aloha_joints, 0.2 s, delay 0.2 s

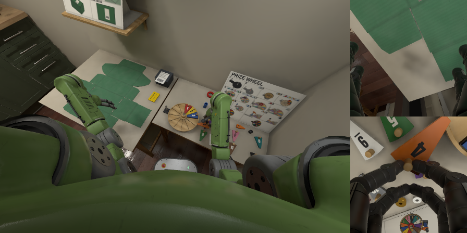R joints -2 -17 33 97 112 151 81, 407 -206 81, 0 -8 -100, 80 60 -5, 6, tips 19 -11 147, 18 11 146, -18 7 144, -18 -4 144. L joints 42 -11 69 52 125 141 -147, 399 485 146, 0 0 -100, 64 -77 0, 126, tips 18 74 147, 18 -74 147, -18 -74 147, -18 74 147. Torso joints 729. Base. Camera 93 6 794, 43 3 -90, 8 -100 0
[0.735, -0.199, 1.204, 0.908, 2.187, 2.462, -2.564, 1.00, 0.018, 0.074, 0.147, 0.018, -0.074, 0.147, -0.018, -0.074, 0.147, -0.018, 0.074, 0.147, -0.038, -0.297, 0.580, 1.701, 1.959, 2.631, 1.405, 0.05, 0.019, -0.011, 0.147, 0.018, 0.011, 0.146, -0.018, 0.007, 0.144, -0.018, -0.004, 0.144, 0.729, 0.000, 0.000, 0.000]

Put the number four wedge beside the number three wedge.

[0.736, -0.201, 1.205, 0.909, 2.187, 2.463, -2.565, 1.00, 0.018, 0.074, 0.147, 0.018, -0.074, 0.147, -0.018, -0.074, 0.147, -0.018, 0.074, 0.147, -0.204, -0.131, 0.455, 1.638, 1.922, 2.685, 1.831, 0.00, 0.019, 0.000, 0.142, 0.018, -0.006, 0.139, -0.018, -0.003, 0.140, -0.018, 0.006, 0.139, 0.729, 0.000, 0.000, 0.000]
